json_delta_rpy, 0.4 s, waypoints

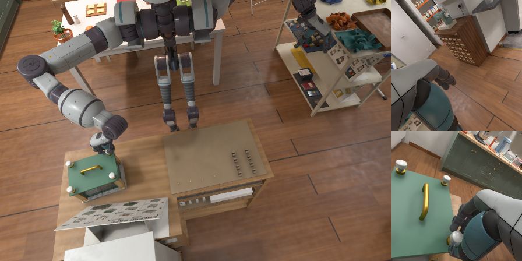R 611 -376 185, 0 0 -100, -28 -96 0, 20, tips 21 37 153, 34 76 154, 9 78 154. L 267 740 409, 0 1 -100, -38 -92 -1, 119, tips 22 14 152, 30 -130 154, 6 -130 154. Base. Camera 1173 58 1210, -52 3 -86, 12 99 -4

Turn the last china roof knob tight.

{"right": {"position": {"x": -1.1, "y": -0.6, "z": 0.2}, "rotation": {"roll": 0.0, "pitch": 0.2, "yaw": 21.5}, "grip": 0.19, "thumb": {"thumb_x": 0.1, "thumb_y": -0.2, "thumb_z": -0.1}, "index": {"index_x": 0.1, "index_y": 2.9, "index_z": 0.1}, "middle": {"middle_x": 0.0, "middle_y": 2.7, "middle_z": 0.0}}, "left": {"position": {"x": -0.2, "y": -0.2, "z": 0.4}}}
